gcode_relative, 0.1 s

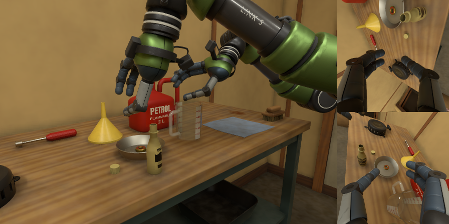R 674 -15 183, 85 23 -48, 46 -77 44, 57, tips 0 -38 145, 12 37 146, -12 37 146. L 773 183 188, 53 -42 -73, -31 71 -63, 36, tips 0 27 145, 12 -26 146, -12 -26 146. Camera 643 608 266, 11 -97 -23, -99 -11 -1

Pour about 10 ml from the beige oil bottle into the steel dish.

T1 G91 G1 X-0.5 Y1.5 Z-1.5 A0.5 B-0.1 C0.0 S57.6
T2 G91 G1 X0.9 Y-0.7 Z-1.8 A0.4 B-0.4 C-0.7 S36.3
